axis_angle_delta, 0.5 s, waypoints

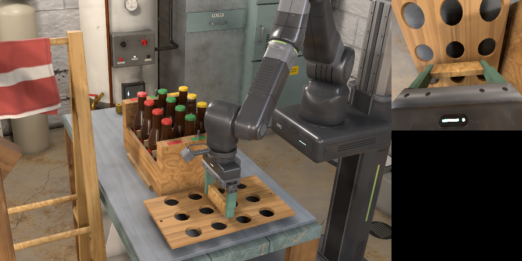R 557 235 63, 0 0 -100, 0 -100 0, 100. Base. Camera 1050 1099 741, -39 -81 -44, -90 43 3

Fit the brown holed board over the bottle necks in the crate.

position: 0.0 -0.3 11.4; rotation: -0.12 -0.94 0.32 0.6; gripper: 9.0
base: 0.0 0.0 0.0
